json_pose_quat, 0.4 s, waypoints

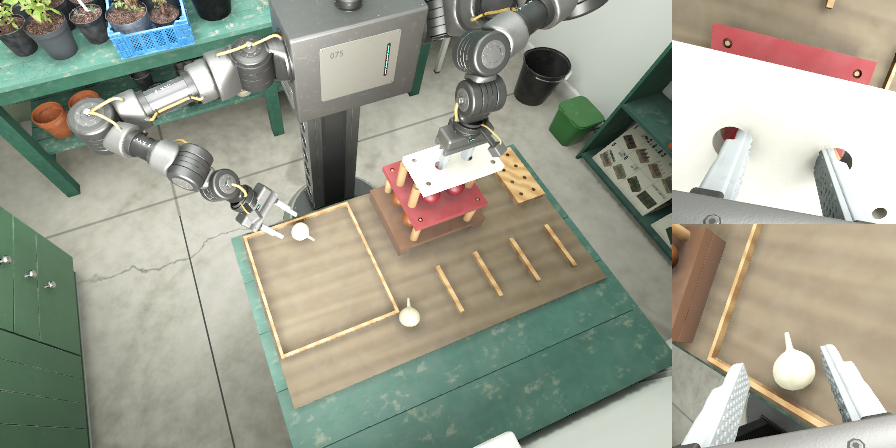R 385 -304 135, 29 58 -76, 54 -76 -38, 58. L 460 109 296, 1 0 -100, 0 -100 0, 46. Base. Camera 910 -359 1068, -45 17 -88, 36 93 0
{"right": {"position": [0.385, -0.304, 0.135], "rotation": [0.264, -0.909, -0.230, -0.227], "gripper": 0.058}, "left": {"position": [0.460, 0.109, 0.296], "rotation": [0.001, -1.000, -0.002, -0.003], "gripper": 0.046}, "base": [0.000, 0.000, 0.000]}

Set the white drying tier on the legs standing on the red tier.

{"right": {"position": [0.385, -0.305, 0.135]}, "left": {"position": [0.427, 0.107, 0.285], "rotation": [0.001, -1.000, -0.002, 0.000], "gripper": 0.035}}
